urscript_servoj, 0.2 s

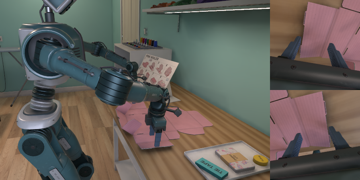R joints 75 53 -99 100 82 -66 48, 437 -235 47, -1 12 -99, 0 -99 -12, 66. L joints 68 54 -90 101 78 -70 49, 435 233 46, 0 -12 -99, 0 -99 12, 66. Torso joints 436. Base. Camera 182 -1023 530, 20 93 -31, 98 -20 1
servoj([1.3056, 0.9265, -1.7293, 1.7494, 1.4359, -1.1536, 0.8365]) # right
rq_move(102) # right
servoj([1.1821, 0.9350, -1.5753, 1.7692, 1.3552, -1.2168, 0.8514]) # left
rq_move(102) # left
set_torso([0.436])
set_base([0.000, 0.000, 0.0000])

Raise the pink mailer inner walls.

servoj([1.2421, 0.9572, -1.7119, 1.6952, 1.4911, -1.0636, 0.7227]) # right
rq_move(101) # right
servoj([1.1205, 0.9694, -1.5599, 1.7234, 1.4034, -1.1158, 0.7484]) # left
rq_move(101) # left
